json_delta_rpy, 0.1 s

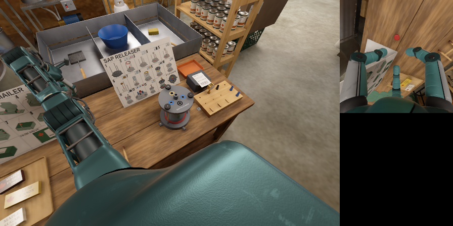R 736 -23 219, 0 0 -100, -95 31 0, 50, tips 0 -33 152, 29 17 152, -28 16 152. Base. Head -46 57. Camera 78 -50 730, 37 -39 -84, -72 -69 0

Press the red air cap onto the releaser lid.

{"arm": {"position": {"x": 0.0, "y": 0.0, "z": -9.6}}}
